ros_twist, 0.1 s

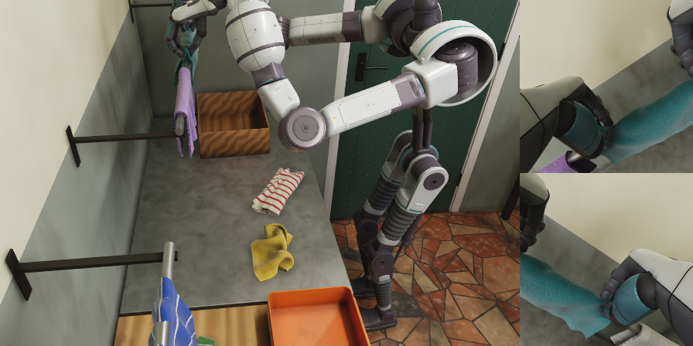R 759 -133 1411, 17 0 -98, 98 0 17, 3, tips 21 51 151, 29 74 154, 6 75 153. L 764 59 1406, 16 0 -99, -99 -1 -16, 6, tips 22 -47 151, 30 -72 153, 6 -74 153. Base. Camera 666 1351 1913, -7 -79 -60, -100 10 -1

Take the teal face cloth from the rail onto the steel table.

right_twist: {linear: {x: 0.002, y: 0.000, z: 0.016}, angular: {x: 0.00, y: 0.00, z: 0.00}}
right_gripper: {position: 0.000}
right_thumb: {thumb_x: 0.000, thumb_y: 0.000, thumb_z: 0.000}
right_index: {index_x: 0.000, index_y: 0.000, index_z: 0.000}
right_middle: {middle_x: 0.000, middle_y: 0.000, middle_z: 0.000}
left_twist: {linear: {x: 0.002, y: 0.000, z: 0.015}, angular: {x: 0.00, y: 0.00, z: 0.00}}
left_gripper: {position: 0.000}
left_thumb: {thumb_x: 0.000, thumb_y: 0.000, thumb_z: 0.000}
left_index: {index_x: 0.000, index_y: 0.000, index_z: 0.000}
left_middle: {middle_x: 0.000, middle_y: 0.000, middle_z: 0.000}
cmd_vel: {linear: {x: 0.000, y: 0.000}, angular: {z: 0.00}}
